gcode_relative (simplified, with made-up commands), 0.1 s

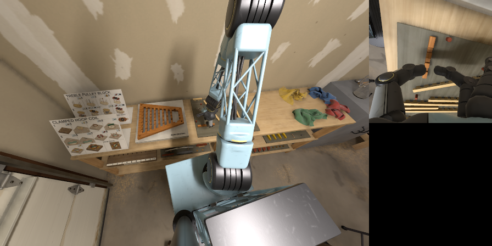R 496 -140 86, 10 0 -100, 100 1 10, 16, tips 0 -22 158, 30 124 157, 0 18 160, -30 124 157. Base. Head -16 57. Camera 7 184 930, 52 -15 -84, -27 -96 0

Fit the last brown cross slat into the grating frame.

G91 G1 X0.2 Y2.4 Z-8.4 A0.2 B0.0 C-2.3 S16.4
